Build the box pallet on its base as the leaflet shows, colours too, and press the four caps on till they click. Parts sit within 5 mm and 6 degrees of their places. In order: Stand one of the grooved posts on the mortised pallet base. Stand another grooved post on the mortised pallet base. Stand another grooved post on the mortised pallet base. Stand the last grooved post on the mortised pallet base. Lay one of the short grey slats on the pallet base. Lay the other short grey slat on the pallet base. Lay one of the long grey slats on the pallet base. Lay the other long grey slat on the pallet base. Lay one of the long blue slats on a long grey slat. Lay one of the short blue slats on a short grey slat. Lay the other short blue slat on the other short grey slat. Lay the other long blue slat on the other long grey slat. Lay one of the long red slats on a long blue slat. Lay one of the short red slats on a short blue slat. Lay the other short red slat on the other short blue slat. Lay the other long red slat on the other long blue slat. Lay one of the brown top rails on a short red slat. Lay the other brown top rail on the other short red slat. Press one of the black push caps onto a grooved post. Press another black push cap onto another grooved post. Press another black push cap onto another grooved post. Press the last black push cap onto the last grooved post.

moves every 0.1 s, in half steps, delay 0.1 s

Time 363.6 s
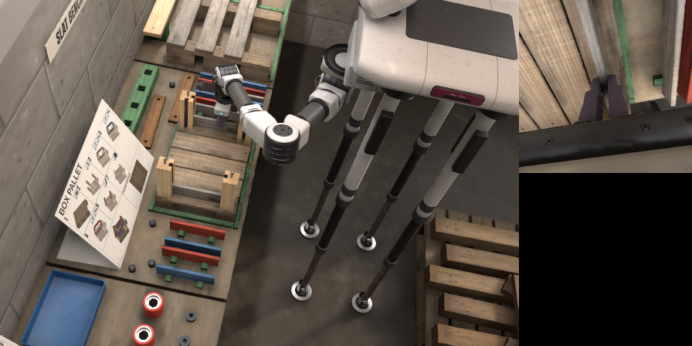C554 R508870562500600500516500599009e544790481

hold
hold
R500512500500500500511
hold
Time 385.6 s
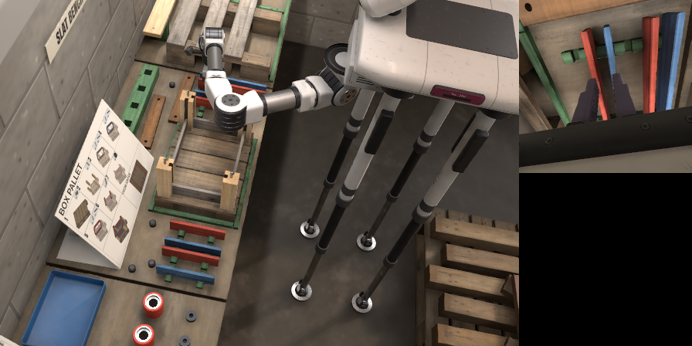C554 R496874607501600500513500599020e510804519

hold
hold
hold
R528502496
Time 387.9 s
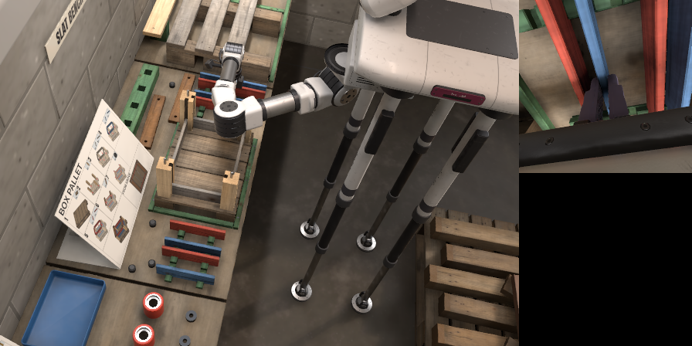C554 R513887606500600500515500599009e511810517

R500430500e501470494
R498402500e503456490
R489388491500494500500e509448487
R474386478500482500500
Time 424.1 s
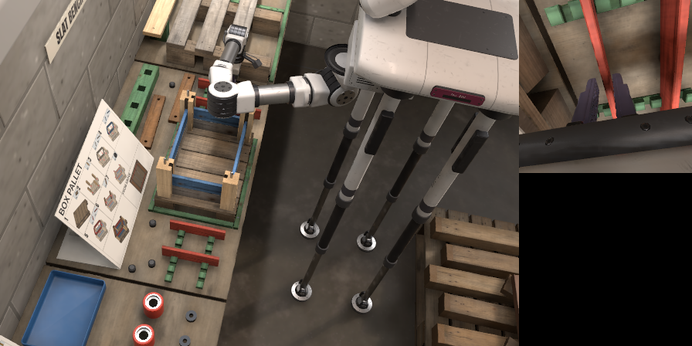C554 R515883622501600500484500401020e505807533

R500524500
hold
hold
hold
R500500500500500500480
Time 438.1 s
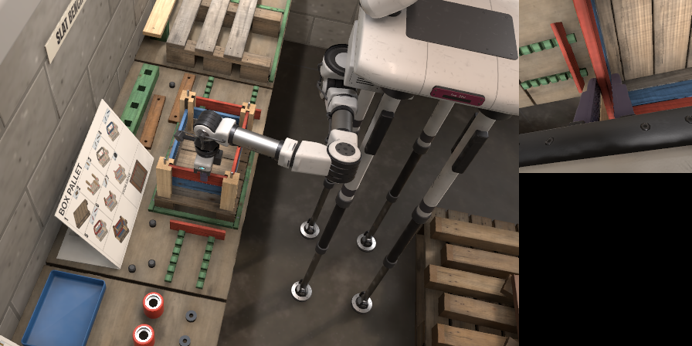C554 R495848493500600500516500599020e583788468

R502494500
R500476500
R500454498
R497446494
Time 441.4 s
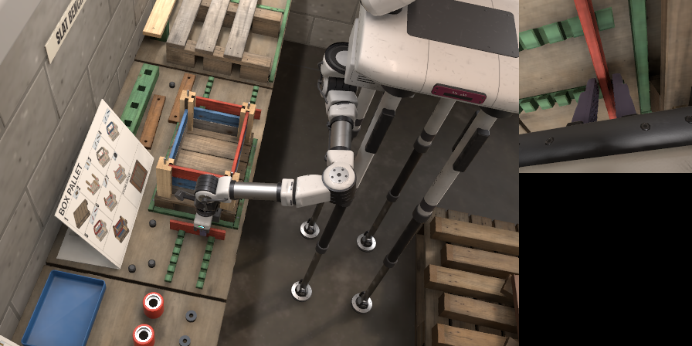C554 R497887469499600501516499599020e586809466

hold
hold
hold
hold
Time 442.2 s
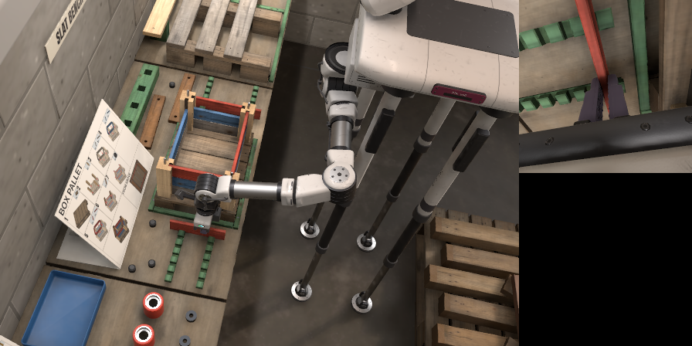C554 R498886469500600501516499599009e586808466

R500410500
R500388500
R500374500
R500370500
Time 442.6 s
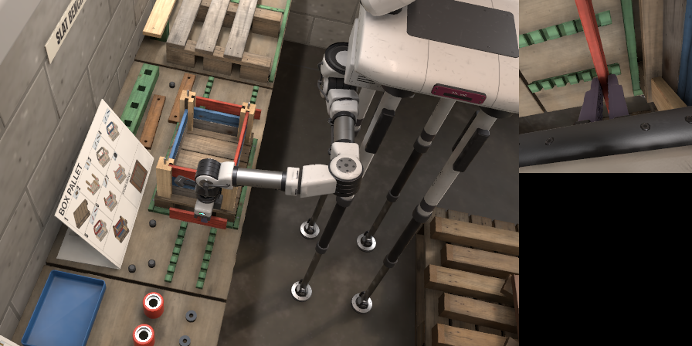C554 R497866469499600500516500599009e588799466

R502370504
R501372512
R503380536
R505392563
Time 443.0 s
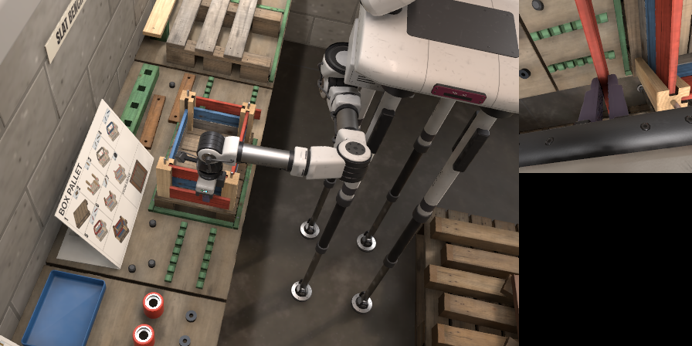C554 R498838471499600500516500599009e589785468

R508416589
R509440609
R510462621
R511476627
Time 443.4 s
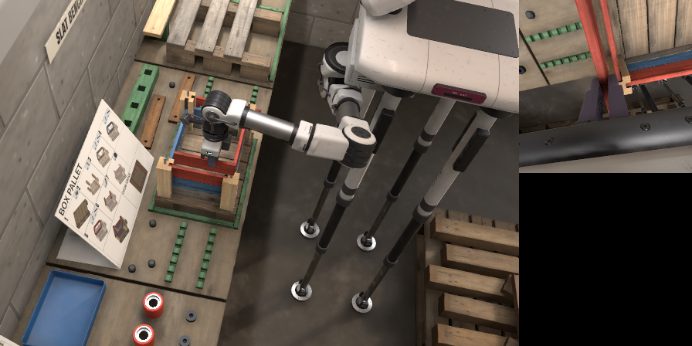C554 R500822491500600500516500599009e589774471

R511488631
R513498632e458502502
R511508631e442520499
R511514631e435508506
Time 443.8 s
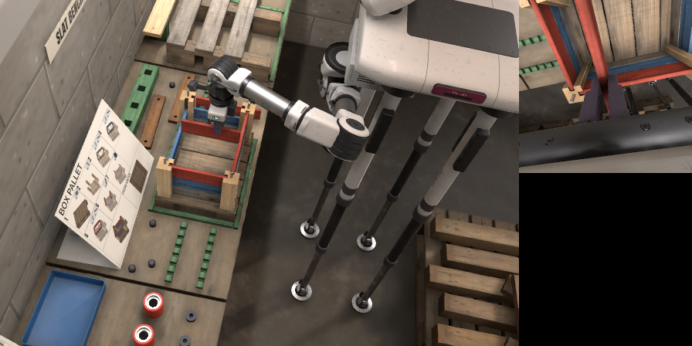C554 R503820518500600500516500599009e583770473

R511516631e429498514
R511516629e414510517
R511514623e414504525
R510514613e413506531
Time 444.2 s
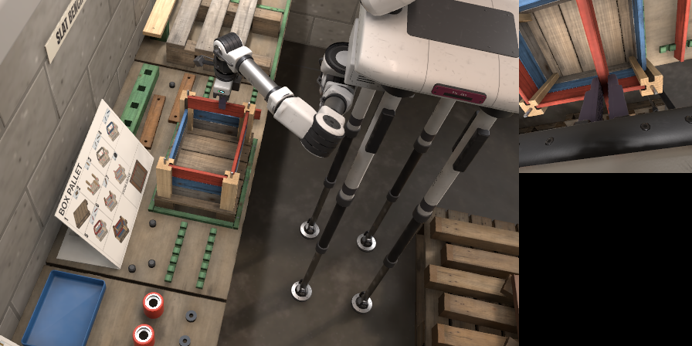C554 R506823545500600500516500599009e567771476

R508510589e424516526
R505506561e446514519
R502502528e475506510
hold
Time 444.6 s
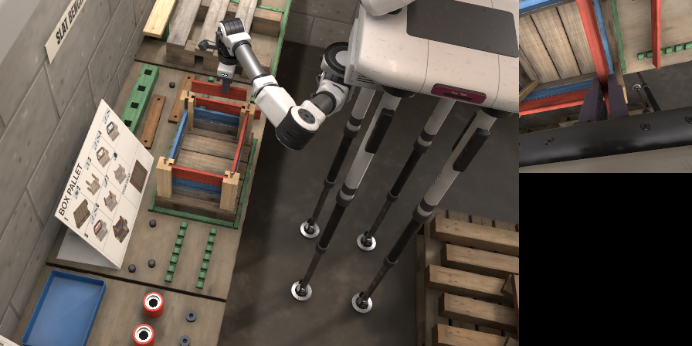C554 R508825561500600500516500599009e552773482

R500500500
R500500500
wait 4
R500504500
hold
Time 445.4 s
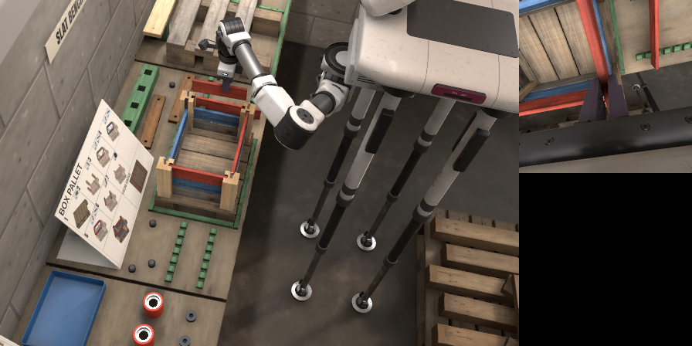C554 R508825562500600500516500599009e551773482

hold
hold
R500524500502500504500e504518496
R500542502501500508500e505526492
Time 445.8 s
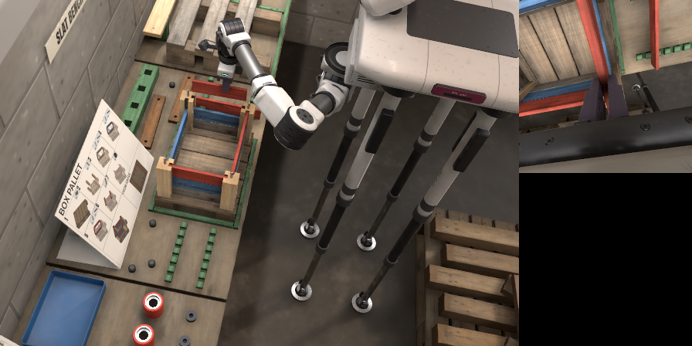C554 R508826562500600500516500599009e551773482

R500542500
R500528500
R500524500500500502500
R500522500
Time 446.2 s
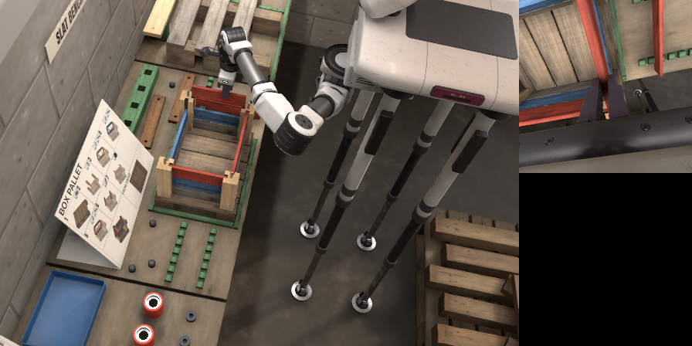C554 R508833562497600501516500599009e551778481

R500514500
hold
hold
hold
hold
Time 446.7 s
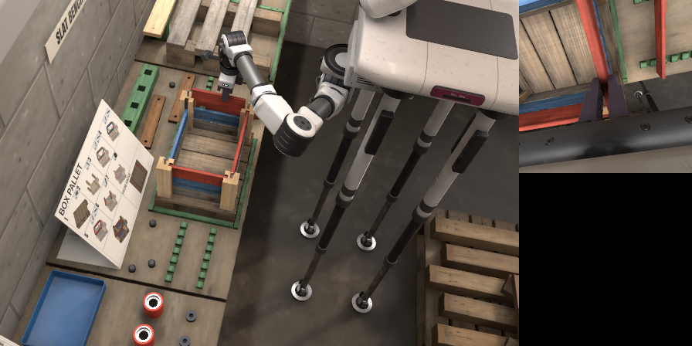C554 R508837562496600501516500599009e551779481

hold
R500496500
R500494500
hold
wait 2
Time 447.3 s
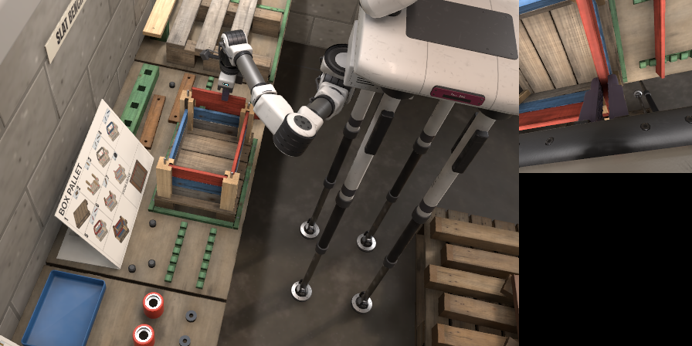C554 R508836562496600501516500599009e551778481

R500518500
R500536500
R500544500
R500540500
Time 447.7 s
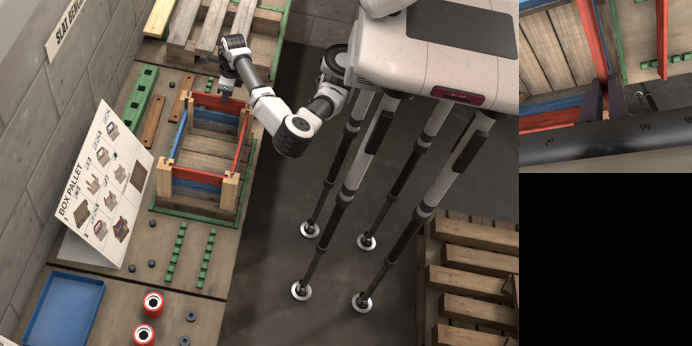C554 R508841562496600501516500599009e551780480

R500532500
R500524500
R500514500
hold
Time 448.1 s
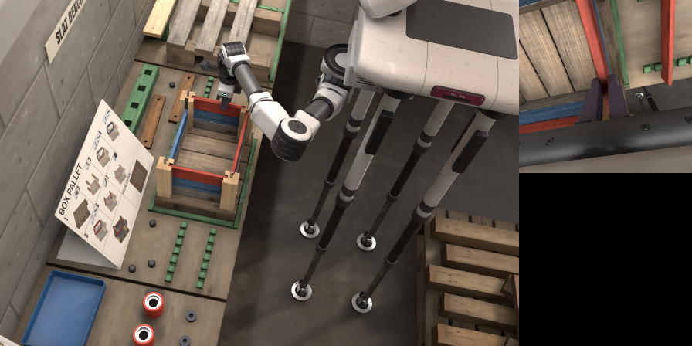C554 R508847562496600501516500599009e550783480

hold
R500504500500500500511
hold
hold
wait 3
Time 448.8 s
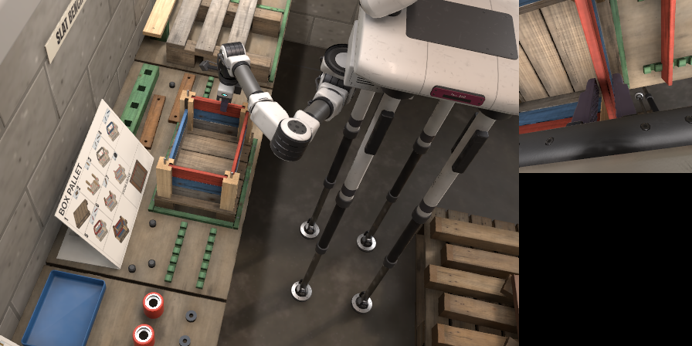C554 R508847562496600501516500599020e549783480

R500484500
R500458500
R497448506
R495456516
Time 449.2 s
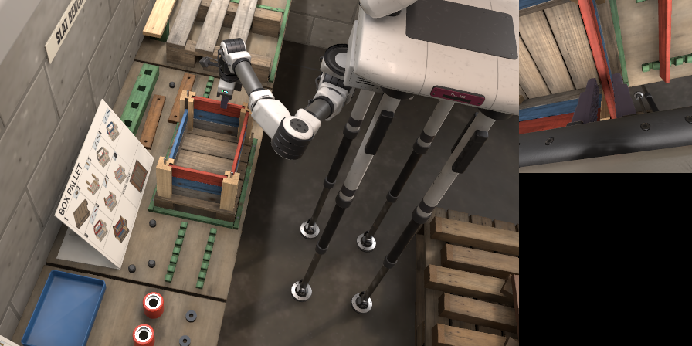C554 R508842562496600501516500599020e550781480

R485482537500500498500
R477514562
R471546582500500498500
R468566594500500498500
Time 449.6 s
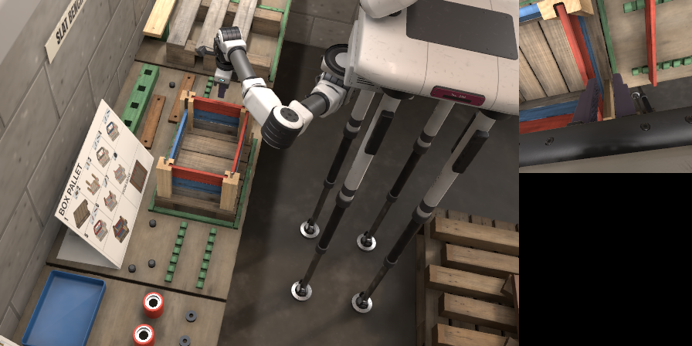C554 R504841572497600501516500599020e543778486

R466580593500500498500
R468590590500500498500
R471596580500500498500
R476598570e438560565
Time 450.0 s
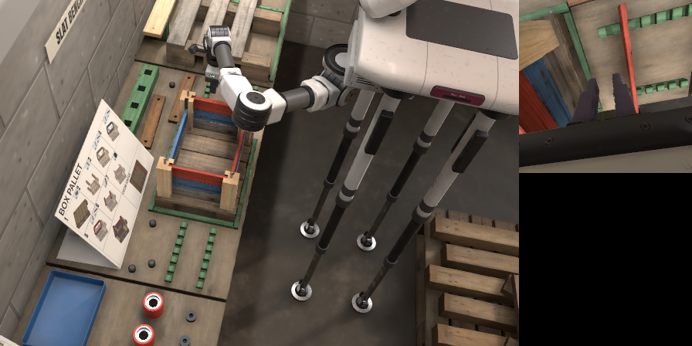C554 R498858591500600500516500599020e523783502

R481586555500500500500
R487564539
R492538521
R497516510
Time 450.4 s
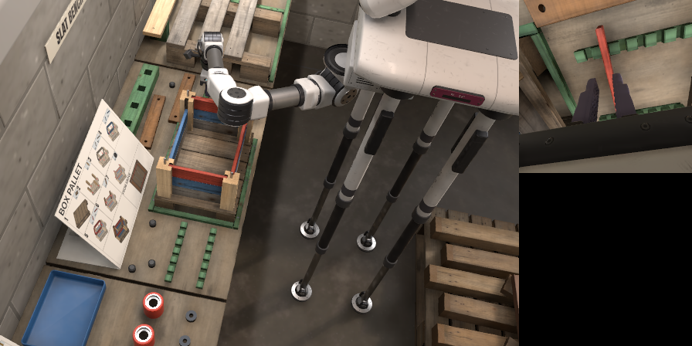C554 R494873601500600500516500599020e513793514

R500504502
hold
hold
R526504496
R555508491
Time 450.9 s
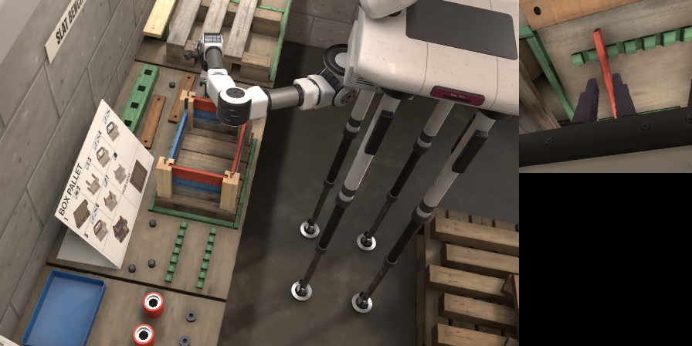C554 R494875602500600500516500599020e512795515

R575510486
R577512487
R555530493
R526546496
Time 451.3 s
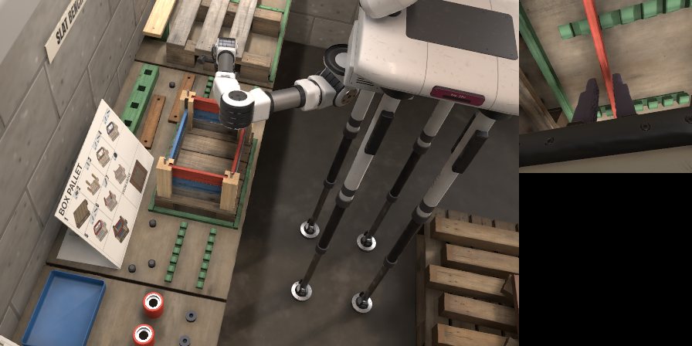C554 R508877599500600500516500599020e514794512

R508550499
R502542500
R500524500
R500508500
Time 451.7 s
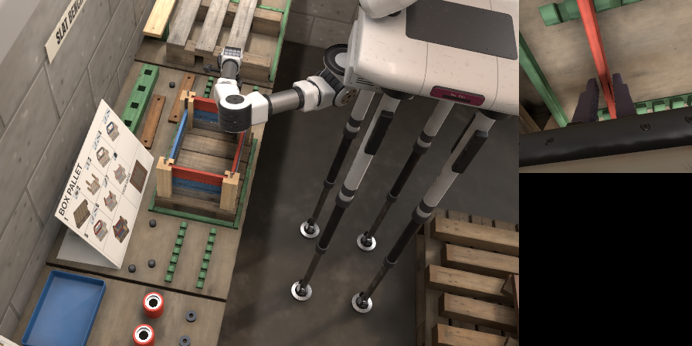C554 R511886599500600500516500599020e513799513

hold
hold
R500500500500500500480
hold
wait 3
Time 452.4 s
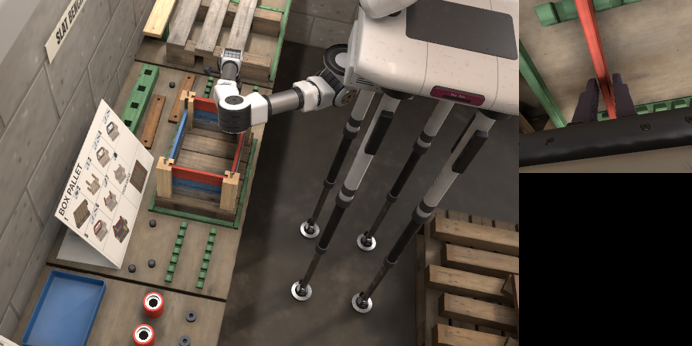C554 R511887599500600500516500599019e513800513

hold
R500486500
R500460500
R500430500
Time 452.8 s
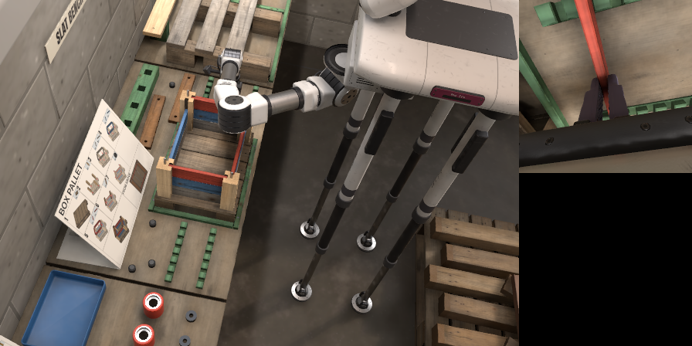C554 R511886599500600500516500599009e513799513

R500402500
R498384498500498500500
R494378497500496498500
R483380488500490498500e528448480
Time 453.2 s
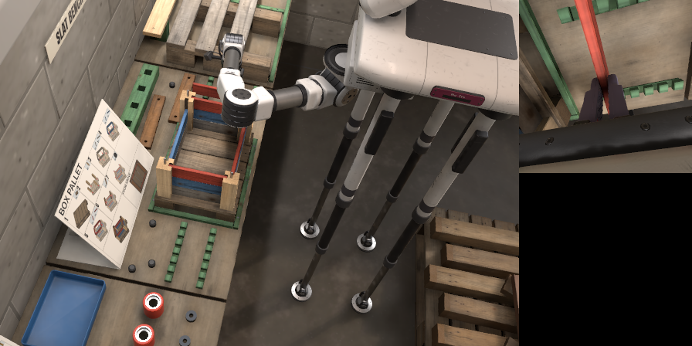C554 R511867599500600500515500599009e516788510

R468384475500478500500e532454475
R449396461500466500500
R432412448500454500500
R421426439500446500500e529490470
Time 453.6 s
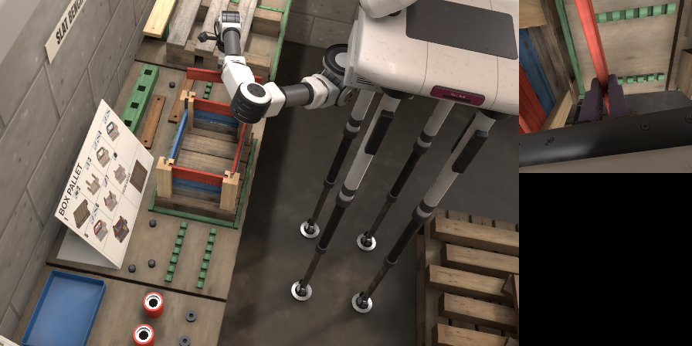C554 R505843594500600501501499600009e523778505

R417432435500442500500e520504476
R418440429500440500500e522496478
R423446419498436500500
R434458408498434500500
